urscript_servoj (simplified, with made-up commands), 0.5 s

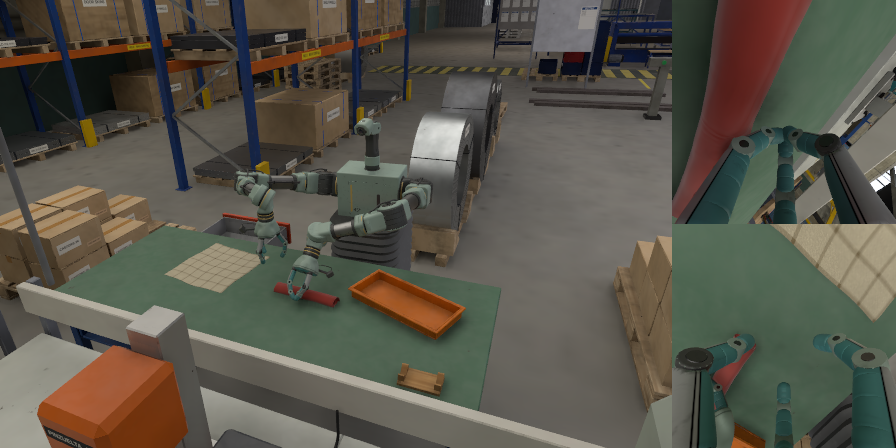R joints 107 47 -95 97 -118 118 15, 507 -271 960, 0 0 -100, -100 8 0, 75, tips 0 -46 147, 39 23 147, -40 23 147. L joints 98 -1 -108 84 -148 78 128, 638 -107 888, 69 -11 -71, 49 79 35, 0, tips 0 5 146, 3 -4 146, -7 -2 146. Torso joints 265. Base. Camera 1850 511 1814, -84 -32 -43, -34 94 -3
right: servoj([1.8638, 0.8137, -1.6635, 1.6858, -2.0547, 2.0538, 0.2644])
right: rq_move(120)
right: set_thumb([0.000, -0.046, 0.147])
right: set_index([0.039, 0.023, 0.147])
right: set_middle([-0.040, 0.023, 0.147])
left: servoj([1.7191, -0.0195, -1.8871, 1.4598, -2.5916, 1.3573, 2.2321])
left: rq_move(255)
left: set_thumb([0.000, 0.005, 0.146])
left: set_index([0.003, -0.004, 0.146])
left: set_middle([-0.007, -0.002, 0.146])
set_torso([0.265])
set_base([0.000, 0.000, 0.0000])

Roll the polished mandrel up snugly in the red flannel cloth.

right: servoj([1.8652, 0.8142, -1.6632, 1.6871, -2.0544, 2.0552, 0.2648])
right: rq_move(119)
right: set_index([0.040, 0.023, 0.147])
left: servoj([1.7001, -0.0421, -1.8789, 1.3554, -2.5647, 1.3073, 2.1803])
left: rq_move(188)
left: set_thumb([0.000, -0.020, 0.128])
left: set_index([-0.026, 0.015, 0.118])
left: set_middle([0.025, 0.014, 0.119])
set_base([0.000, 0.000, 0.0003])
